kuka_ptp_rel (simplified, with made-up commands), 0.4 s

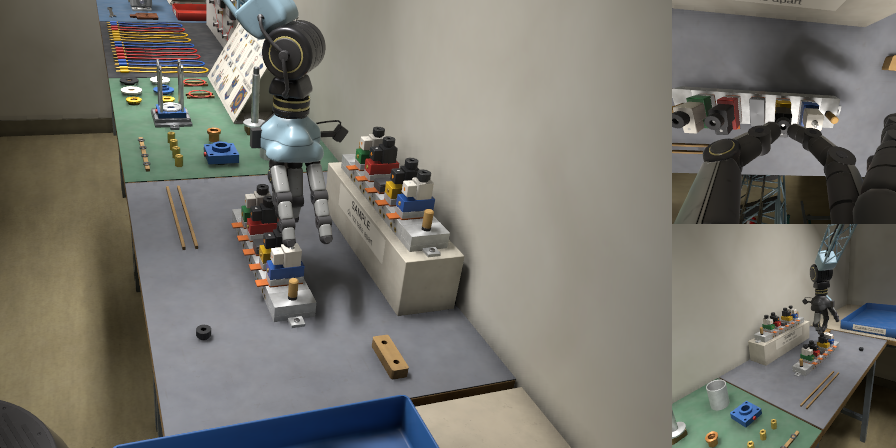R joints 13 41 -31 104 26 43 55, 590 -394 139, -2 -3 -100, -37 -93 3, 8, tips 0 -17 176, 30 125 157, 0 15 178, -30 124 157. Torso joints 530. Camera -73 -1199 681, 62 63 -47, 74 -66 9

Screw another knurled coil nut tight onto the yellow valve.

PTP_REL {A1 8.46, A2 -2.65, A3 11.26, A4 0.81, A5 -8.90, A6 -3.38, A7 -35.15}
GRIP(8.5)
